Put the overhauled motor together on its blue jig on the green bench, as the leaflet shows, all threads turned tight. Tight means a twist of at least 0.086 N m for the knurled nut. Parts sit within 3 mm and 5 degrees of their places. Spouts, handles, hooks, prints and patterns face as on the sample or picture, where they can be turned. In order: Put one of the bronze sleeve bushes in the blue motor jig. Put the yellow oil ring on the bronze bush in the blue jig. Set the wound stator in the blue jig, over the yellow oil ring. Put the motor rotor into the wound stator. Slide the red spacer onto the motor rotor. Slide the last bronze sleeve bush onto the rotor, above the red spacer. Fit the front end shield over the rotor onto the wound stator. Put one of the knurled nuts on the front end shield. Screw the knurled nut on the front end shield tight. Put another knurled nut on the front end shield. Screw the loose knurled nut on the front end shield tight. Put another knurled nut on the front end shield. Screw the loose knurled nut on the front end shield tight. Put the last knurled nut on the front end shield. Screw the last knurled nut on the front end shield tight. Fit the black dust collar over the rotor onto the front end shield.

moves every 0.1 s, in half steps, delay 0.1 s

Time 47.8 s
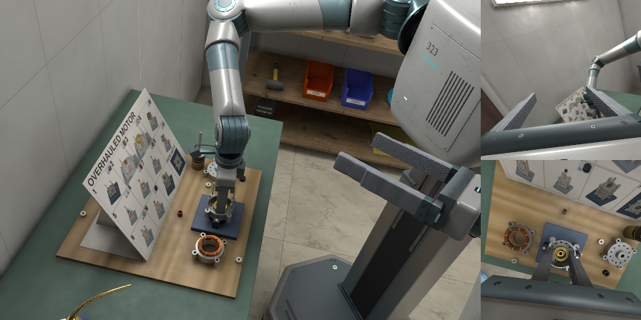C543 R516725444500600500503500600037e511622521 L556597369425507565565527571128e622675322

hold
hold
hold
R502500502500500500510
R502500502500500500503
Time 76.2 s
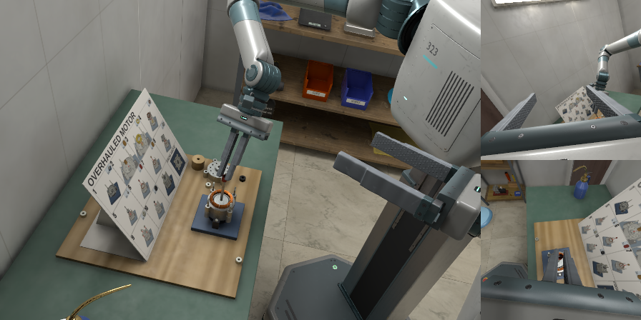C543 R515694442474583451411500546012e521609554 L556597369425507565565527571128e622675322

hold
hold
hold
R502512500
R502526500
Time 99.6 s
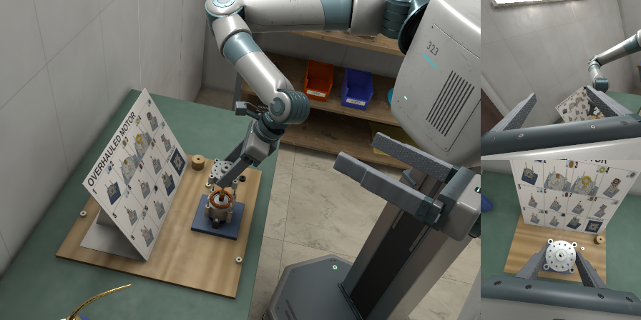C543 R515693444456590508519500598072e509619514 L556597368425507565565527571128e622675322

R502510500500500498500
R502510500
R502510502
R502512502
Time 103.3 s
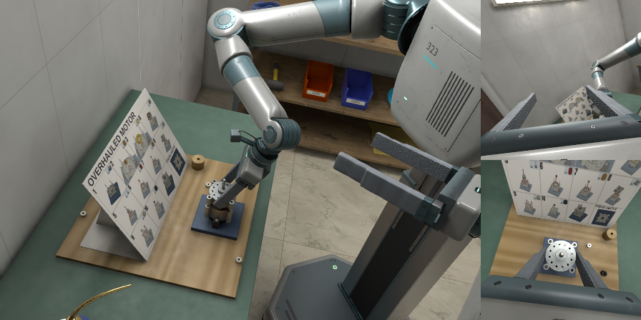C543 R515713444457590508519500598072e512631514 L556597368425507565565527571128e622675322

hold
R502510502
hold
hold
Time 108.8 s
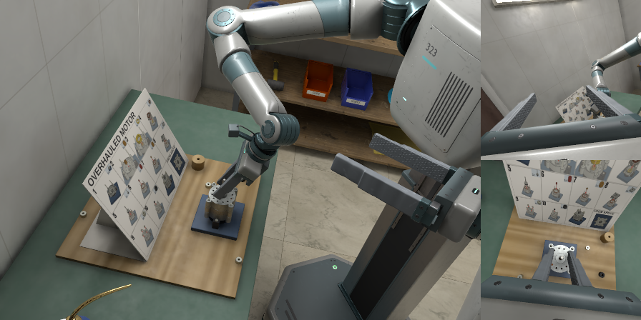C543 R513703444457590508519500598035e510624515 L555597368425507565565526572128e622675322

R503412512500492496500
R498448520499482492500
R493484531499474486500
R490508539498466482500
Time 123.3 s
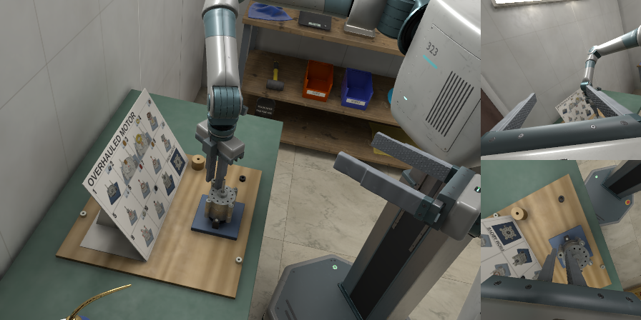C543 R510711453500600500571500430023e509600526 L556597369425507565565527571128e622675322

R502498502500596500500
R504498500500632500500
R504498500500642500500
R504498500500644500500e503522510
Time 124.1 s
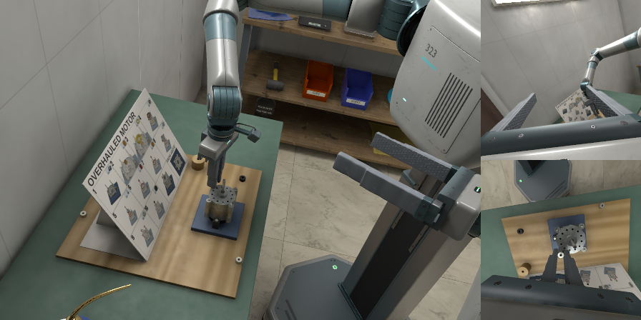C543 R510711453500600500436500423015e510608530 L556597369425507565565527571128e621675321

R504498500498646500500
R504498500498646500500
R504498500498646500500e505522506
R502498500498646500500
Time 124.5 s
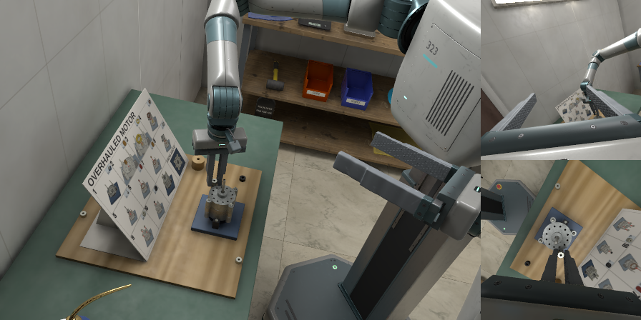C543 R510711453500600500400500499015e511612532 L556597369425507565565527571128e622675322

R502498500500646500500
R502498500500646500500
R502498500500646500500
R502498500498646500500e509528507
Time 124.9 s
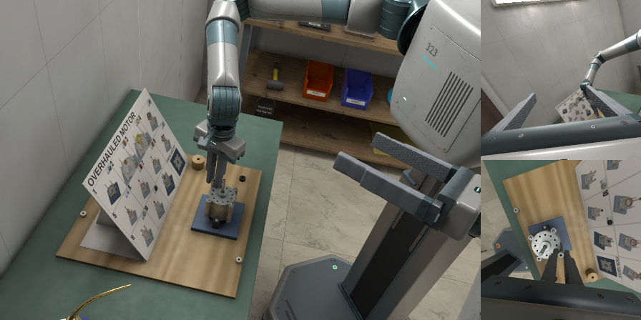C543 R510711453500600500434500575015e513617533 L556597369425507565565527571128e622675322

R502498500498646500500
R502498500500646500500
R502496500500646500500e506524503
R502496500500646500500
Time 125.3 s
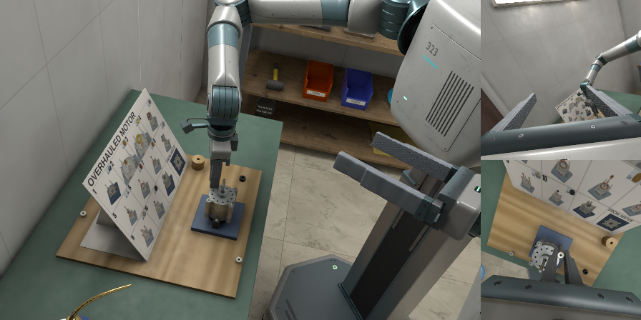C543 R510711453500600500513500599015e514622535 L556597369425507565565527571128e622675322

R502496500500644502500
R502496500500644502500e508526503
R502496500500638500500
R502496500500598500500
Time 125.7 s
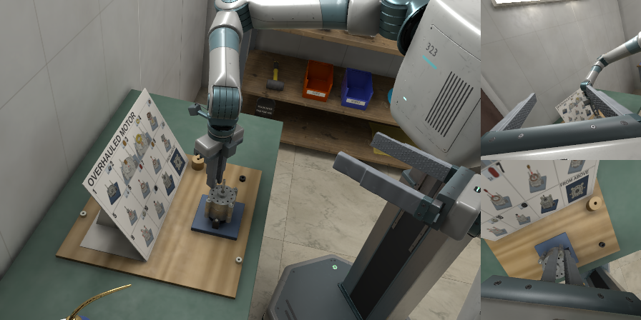C543 R510711453500600500583500556015e516626536 L556597369425507565565527571128e622675322

R502496500500552500500
hold
hold
hold
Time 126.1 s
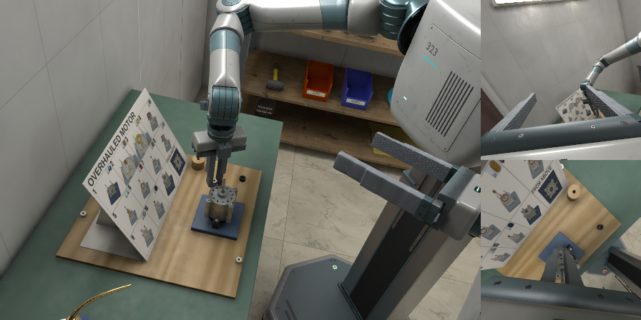C543 R510711453500600500593500536015e516627536 L556597369425507565565527571128e622675322

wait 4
R502494500
hold
hold
R502494500500454500510
R502494500500406500507e491478495
R504496500500368500500
R504500502500358500500e489470495
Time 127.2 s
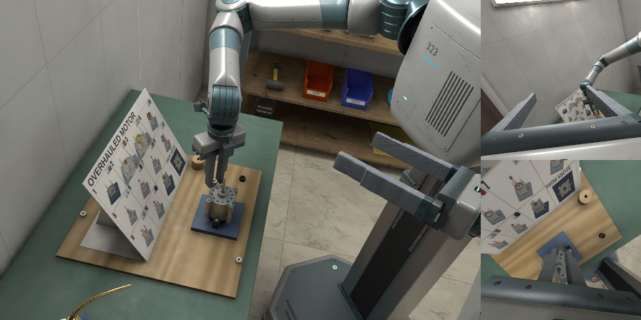C543 R510710452500600500570500571022e515625535 L556597369425507565565527571128e622675322

R502500502500356500500
R502498502500354500500
R502498502500354500500e489468489
R502498502500354500500
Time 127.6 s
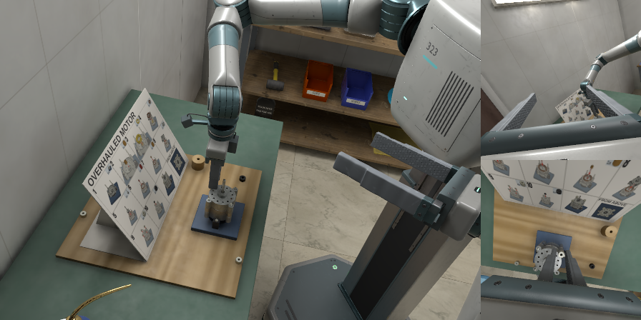C543 R510710452500600500493500600022e514620534 L556597369425507565565527571128e622675322

R502498502500354500500
R502498502500354500500
R502498500500354500500e491474487
R502498500500354500500
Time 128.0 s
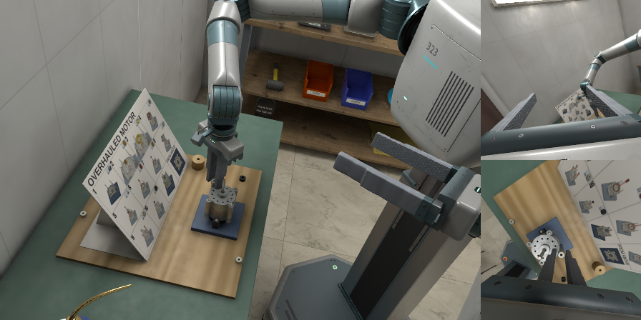C543 R510710452500600500420500560022e512615533 L556597369425507565565527571128e622675322

R502498500500354500500
R502498502500354500500
R502498502500356500500e493472489
R502498502500356500500
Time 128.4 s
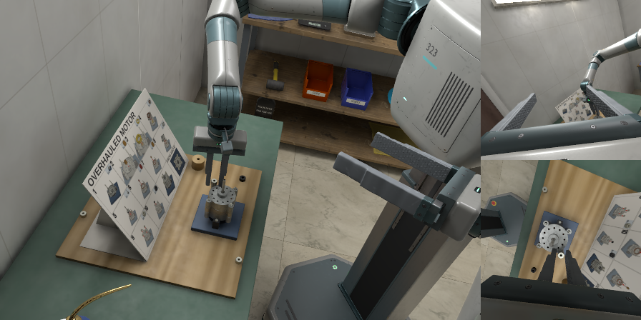C543 R510711452500600500402500478022e511611532 L556597369425507565565527571128e622675322

R500498502500354500500
R502498502502354500500
R502498502500354500500e492474483
R502498500500354500500
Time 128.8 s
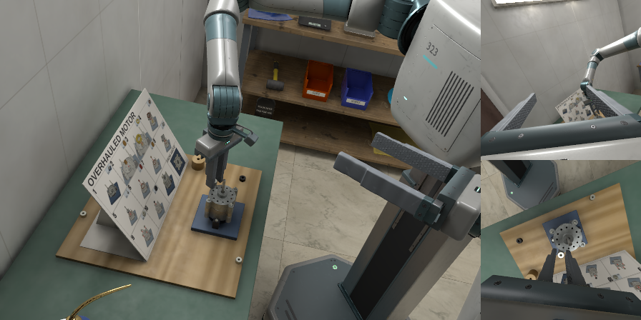C543 R510710452500600500452500412022e510607530 L556597369425507565565527571128e622675322

R502498500500354500500
R502498500500354500500
R502498502500354500500e494474480
R502498502500362500500
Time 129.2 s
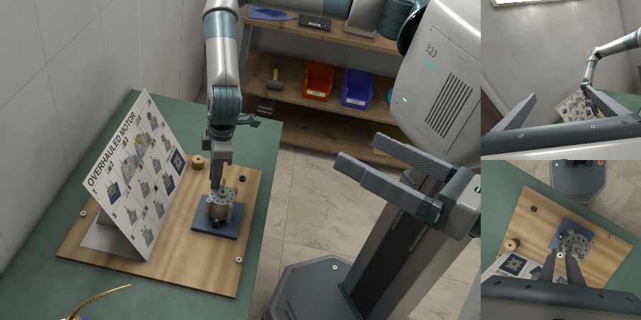C543 R510711452500600500535500406022e509603528 L556597368425507565565527571128e621675321

R500496502500402502500
hold
hold
R502498500500496500500
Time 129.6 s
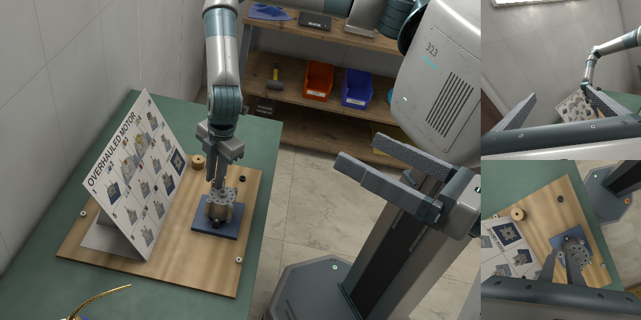C543 R510710452500600500571500430022e509600526 L556597369425507565565527571128e622675322

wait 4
R502500502
hold
hold
R502500502
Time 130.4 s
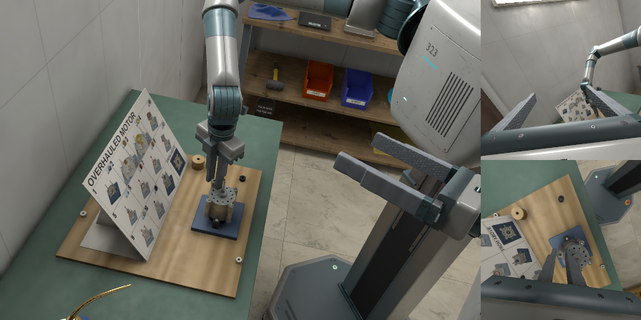C543 R510711452500600500571500430022e509600526 L556597369425507565565527571128e622675322

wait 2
R500498502500548500489
R500498502500596500500
R502498500500632500500
R502498500500642500500e503522506
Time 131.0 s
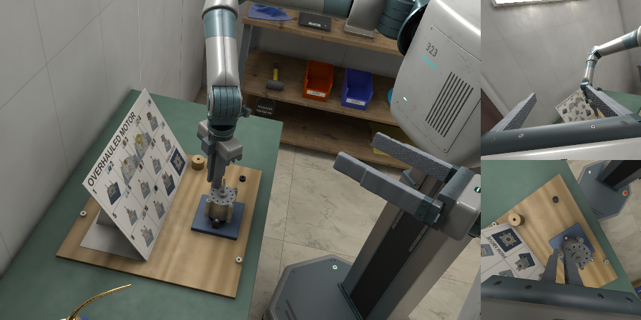C543 R510711453500600500545500411015e509603528 L556597369425507565565527571128e622675322

R502498500500644500500
R502498500498646500500
R502498500498646500500
R502498500498646500500e505522508
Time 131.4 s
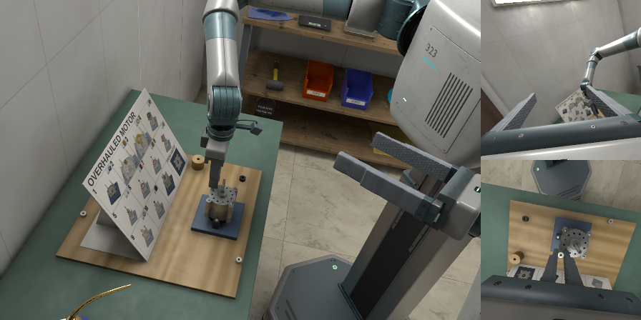C543 R510711453500600500463500407015e510607530 L556597369425507565565527571128e621675321

R502498500498646500500
R502498500498646500500
R502498500500646500500
R502498500500646500500
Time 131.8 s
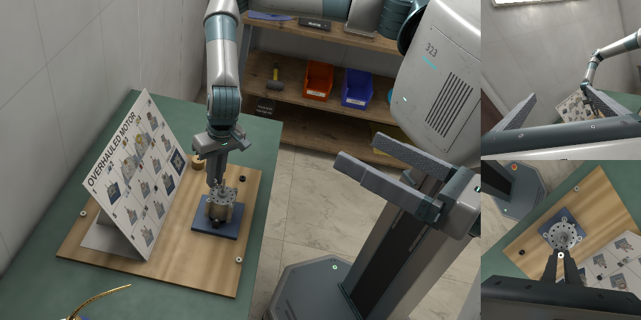C543 R510711453500600500406500467015e511611531 L556597369425507565565527571128e621675321

R502498500500646500500e507526507
R502498500500646502500
R502498500500646502500
R502498500500646502500e507526505
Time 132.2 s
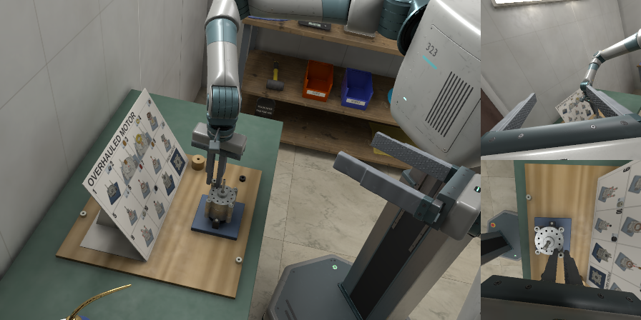C543 R510711453500600500413500550015e512616533 L556597369425507565565527571128e622675322

R504498500498646500500
R504498500498644500500e507522505
R504498500500644500500
R504498500500646500500
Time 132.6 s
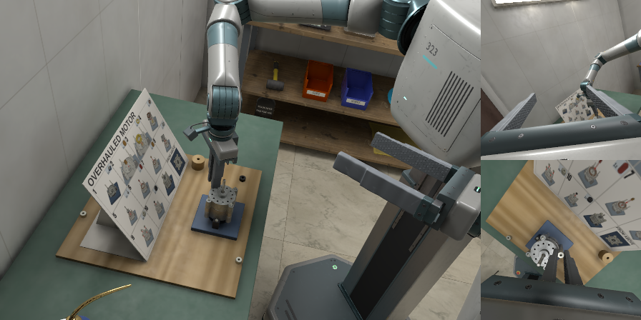C543 R510711453500600500481500598015e514620534 L556597369425507565565527571128e622675322

R504498500500646500500
R504498500500646500500e508526503
R504498500500646500500
R504498500500638500500
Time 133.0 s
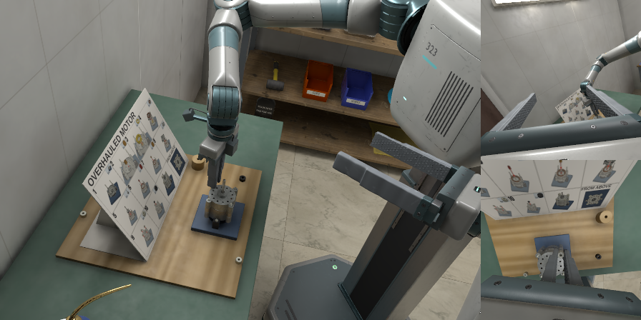C543 R510711453500600500562500579015e515625535 L556597369425507565565527571128e622675322

R502498500500598500500
R502498500500552500500
hold
hold
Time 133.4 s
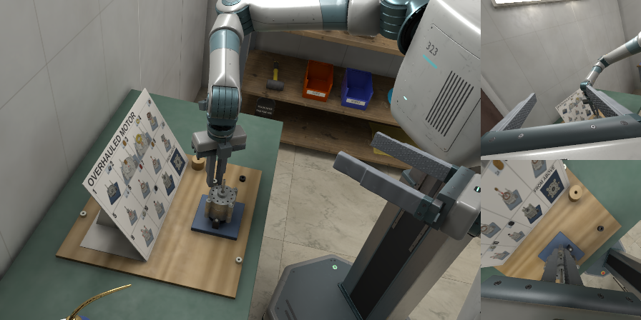C543 R510711453500600500593500536015e516628536 L556597369425507565565527571128e622675322

hold
hold
R504498500498452502510e493484495
R504498500498404502508
R502498500500368500500
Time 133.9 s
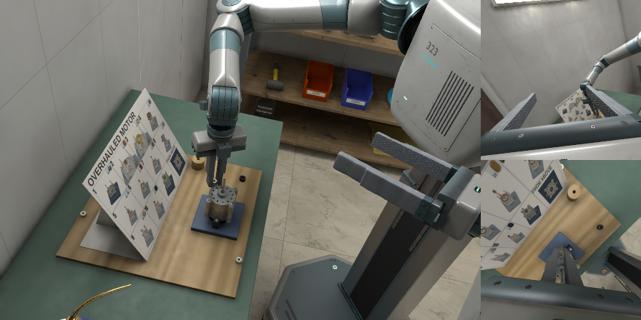C543 R510711452500600500588500548024e516626536 L556597369425507565565527571128e622675322

R502498502500358500500
R500496502500356500500e489470489
R502498504500354500500
R500496502500354500500
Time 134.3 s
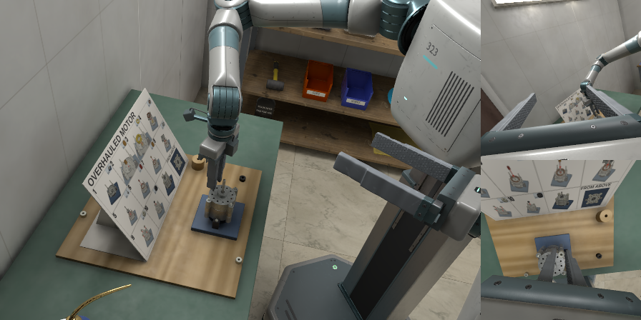C543 R510711452500600500525500597023e514621535 L556597369425507565565527571128e622675322

R502498502500354500500
R502498500500354500500e491474489
R502500500500354500500
R502498500500354500500
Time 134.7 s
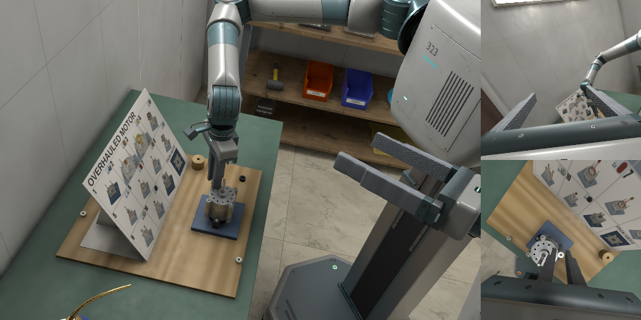C543 R510711453500600500443500582023e513617533 L556597369425507565565527571128e622675322

R502498502500354500500e491472489
R502498502500354500500
R502498500500356500500
R502498500500356500500
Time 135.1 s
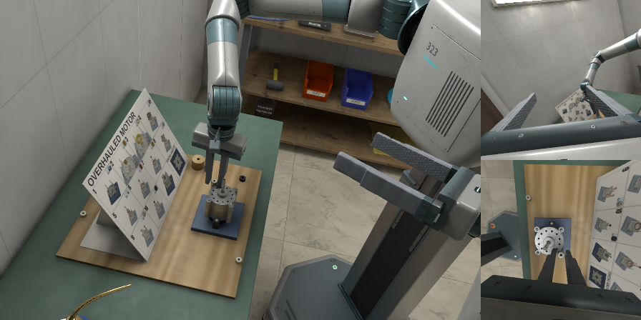C543 R510711453500600500401500510023e511612532 L556597369425507565565527571128e622675322

R502498500500354500500e493474487
R502498502500354500500
R502498502500354500500
R502498502500354500500e493472485
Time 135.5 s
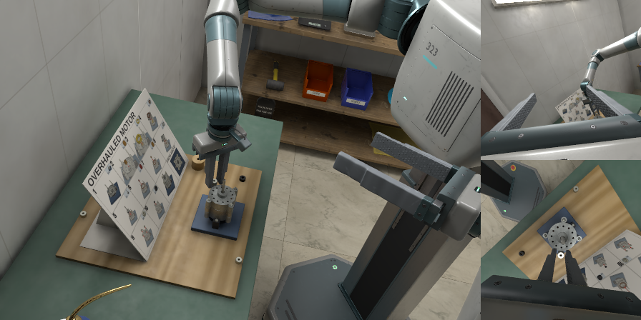C543 R510711453500600500427500432023e510608530 L556597369425507565565527571128e622675322

R502498500500354500500
R502498502500354500500
R502498502502354500500
R500498502500354500500e494476482
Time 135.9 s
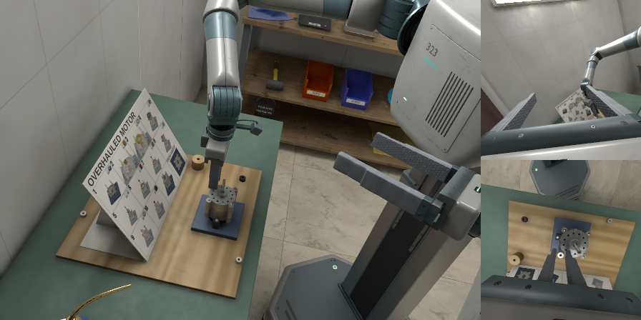C543 R510711452500600500504500400023e509604528 L556597369425507565565527571128e622675322

R502498500500362500500
R502498502500402500500
hold
R502498502
